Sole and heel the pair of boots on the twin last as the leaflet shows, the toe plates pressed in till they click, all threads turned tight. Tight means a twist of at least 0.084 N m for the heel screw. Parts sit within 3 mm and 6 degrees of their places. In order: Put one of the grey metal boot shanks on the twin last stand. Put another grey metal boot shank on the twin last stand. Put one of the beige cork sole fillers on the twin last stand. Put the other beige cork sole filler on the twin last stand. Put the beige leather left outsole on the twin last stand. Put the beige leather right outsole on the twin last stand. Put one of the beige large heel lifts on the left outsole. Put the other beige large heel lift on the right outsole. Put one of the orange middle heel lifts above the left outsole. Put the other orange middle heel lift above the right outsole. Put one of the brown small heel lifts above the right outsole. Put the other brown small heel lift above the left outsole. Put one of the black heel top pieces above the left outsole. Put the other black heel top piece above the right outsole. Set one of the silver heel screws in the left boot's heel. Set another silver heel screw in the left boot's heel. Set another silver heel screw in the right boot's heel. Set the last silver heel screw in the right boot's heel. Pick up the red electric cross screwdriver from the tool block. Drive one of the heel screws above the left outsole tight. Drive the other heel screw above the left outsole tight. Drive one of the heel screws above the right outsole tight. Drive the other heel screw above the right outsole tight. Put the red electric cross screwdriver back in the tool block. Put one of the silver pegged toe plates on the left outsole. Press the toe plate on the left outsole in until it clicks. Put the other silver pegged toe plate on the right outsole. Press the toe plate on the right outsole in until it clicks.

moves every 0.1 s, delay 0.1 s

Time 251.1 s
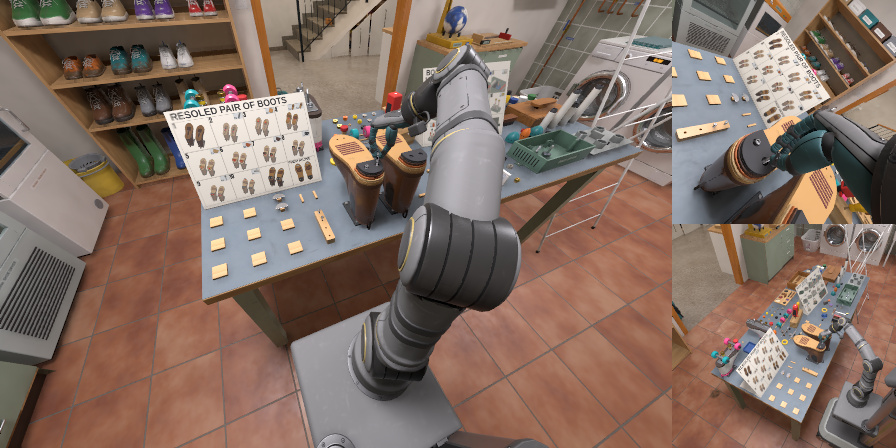C551 R530576369496600503427495568001t513532604i520545606m505546605e532546279 E478550

R500505500
R500505500
R500505500
R500506501
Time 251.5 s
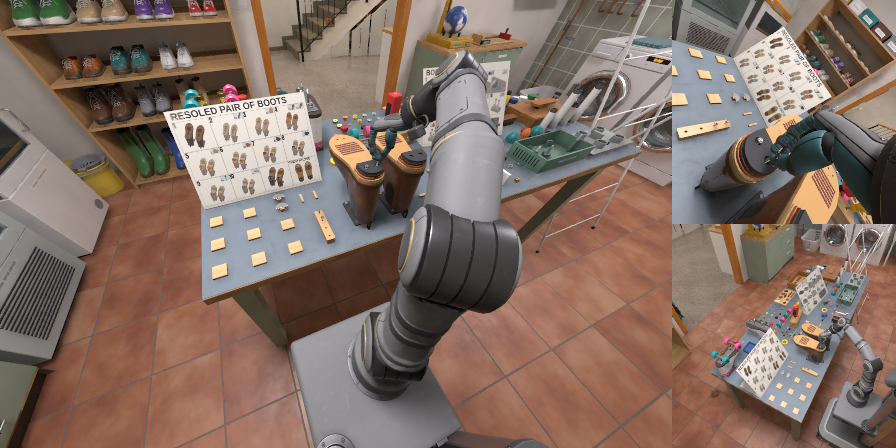C551 R530578369496600503427495568001t513532604i520545606m505546605e532546278 E478550

R500506501
R500506501
R500506501
R500506500
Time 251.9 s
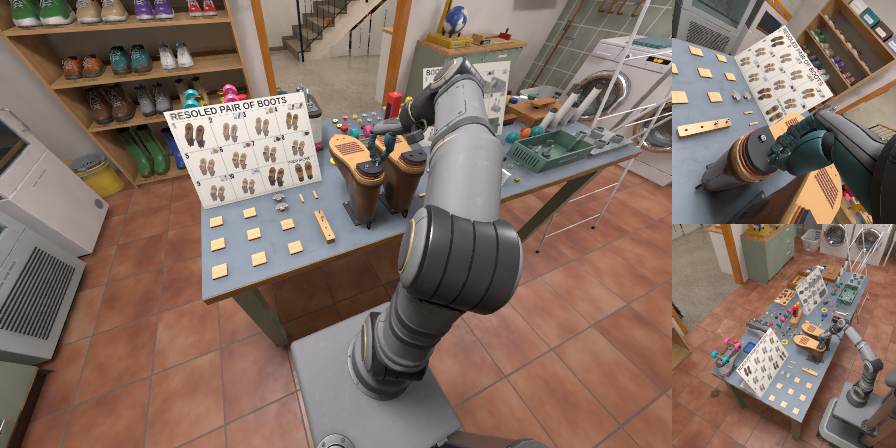C551 R530580369496600503427495568001t513532604i520545606m505546605e532546278 E478550

R500504500
hold
R500501501
hold
